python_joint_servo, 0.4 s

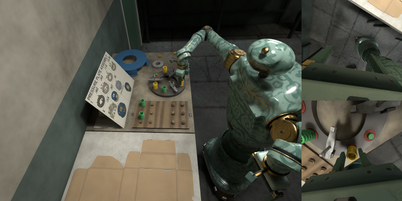R joints 113 83 -100 133 -124 109 52, 372 -348 53, 0 0 -100, -61 -79 0, 40. L joints 43 136 -14 134 164 -96 50, 284 378 221, 0 0 -100, 0 -100 0, 110. Torso joints 238. Base. Camera 633 543 925, -3 -66 -75, -99 14 -8
right.servo_j([1.975, 1.454, -1.740, 2.318, -2.157, 1.905, 0.907])
right.gripper.move(0.040)
left.servo_j([0.750, 2.382, -0.239, 2.334, 2.860, -1.671, 0.871])
left.gripper.move(0.110)
torso.move(0.238)
base.move(0.000, 0.000, 0.000)

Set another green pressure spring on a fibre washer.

right.servo_j([2.086, 1.422, -1.707, 2.288, -2.116, 2.043, 0.844])
right.gripper.move(0.043)
left.servo_j([0.742, 2.374, -0.242, 2.338, 2.846, -1.662, 0.875])
torso.move(0.241)
